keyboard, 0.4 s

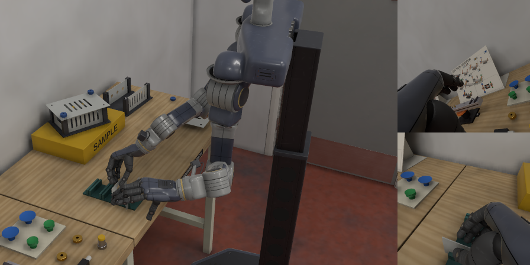R -229 1070 1372, -18 84 -51, -94 0 34, 15, tips 15 32 125, 21 62 125, 4 62 125, -12 62 122, -27 64 110. L -143 933 1089, -64 77 -5, 76 64 7, 96, tips 15 12 123, 21 -106 124, 4 -106 125, -13 -107 122, -28 -104 102. Base. Camera 2009, 2 54 84, 100 -4 0

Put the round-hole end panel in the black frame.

R> f5 x1 thumb 0 3 0 middle 0 -2 1 ring 0 -2 0 little 0 -2 0
